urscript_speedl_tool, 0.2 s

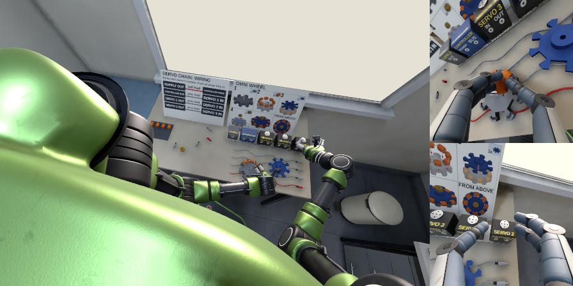R 475 742 380, 24 53 81, 95 -28 -10, 43, tips 0 -30 145, 12 29 147, -12 29 147. L 250 867 271, -2 67 74, 69 55 -47, 8, tips 0 15 145, 12 -6 144, -12 -15 147. Base. Camera 939, 0 90 44, 100 0 0

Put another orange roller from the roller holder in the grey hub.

speedl(in_tool([-0.001, 0.002, 0.000, 0.00, 0.00, 0.00]), a=5) # right
rq_move(169) # right
set_thumb([0.000, 0.000, 0.000]) # right
set_index([0.000, 0.000, 0.000]) # right
set_middle([0.000, 0.000, 0.000]) # right
speedl(in_tool([-0.018, 0.044, 0.024, 0.00, 0.00, 0.00]), a=5) # left
rq_move(255) # left
set_thumb([0.000, 0.000, 0.000]) # left
set_index([0.000, 0.000, 0.000]) # left
set_middle([0.000, 0.000, 0.000]) # left
set_base([0.000, 0.000, 0.00])
